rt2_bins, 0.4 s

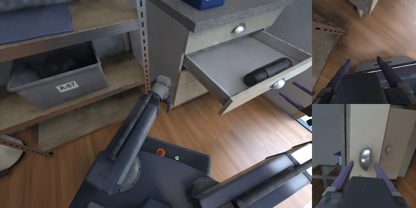R 595 -465 579, 71 71 0, 0 0 -100, 64. L 454 120 342, -1 0 -100, -12 -99 0, 80. Camera 28 21 1029, 54 17 -83, 30 -95 0

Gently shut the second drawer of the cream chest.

0 143 142 128 128 128 128 51 128 128 128 128 128 128 0
